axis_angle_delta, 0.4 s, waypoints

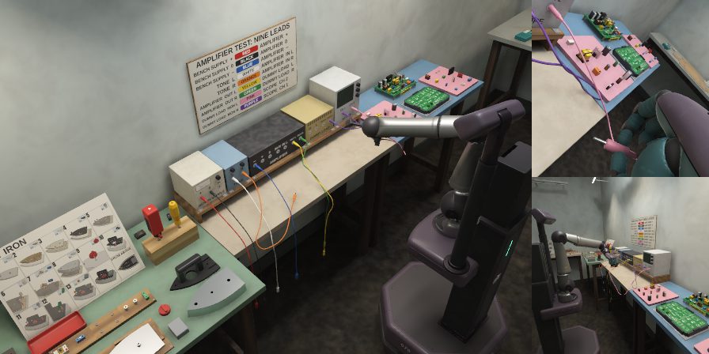R 441 -13 925, 5 -23 -97, 34 -91 24, 0, tips 18 35 106, 19 56 107, 7 45 63, -10 43 56, -22 42 51. Base. Camera -496 1310 2113, 60 -46 -65, -65 -76 -6

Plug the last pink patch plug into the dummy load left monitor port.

position: 4.7 3.2 3.1; rotation: 0.96 -0.06 -0.28 30.0; thumb: 0.1 0.5 -0.2; index: 0.1 -0.6 -0.3; middle: 0.0 0.0 0.1; ring: 0.0 0.0 0.0; little: 0.1 -0.1 0.1
base: 0.0 0.0 0.0
